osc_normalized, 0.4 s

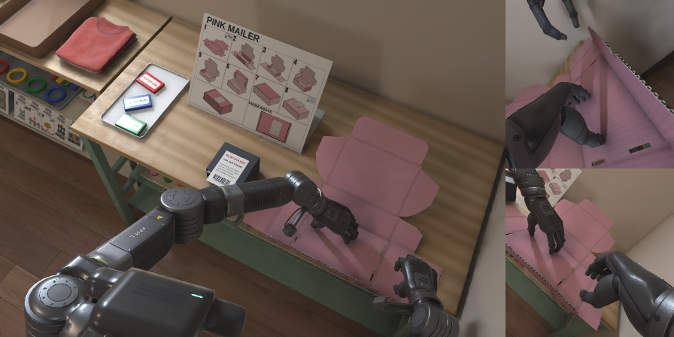R 491 -280 843, 21 15 -97, 94 25 24, 31, tips 15 24 124, 21 70 126, 4 70 125, -13 71 122, -28 72 109. L 568 -84 757, 18 -1 -98, -3 100 -2, 83, tips 15 2 124, 21 -95 126, 4 -96 125, -12 -97 122, -27 -97 106. Base. Camera -14 -135 1924, 48 25 -84, 47 -88 1

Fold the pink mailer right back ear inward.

[0.319, -0.195, -0.089, -0.007, 0.230, -0.295, 0.35, 0.000, 0.000, 0.000, 0.000, 0.000, 0.000, 0.000, 0.000, 0.000, 0.000, 0.000, 0.000, 0.000, 0.000, 0.000, 0.000, 0.000, 0.000, 0.000, 0.000, 0.000, -0.42, 0.000, 0.000, 0.000, 0.000, 0.000, 0.000, 0.000, 0.000, 0.000, 0.000, 0.000, 0.000, 0.000, 0.000, 0.000, 0.000, 0.000, 0.000]
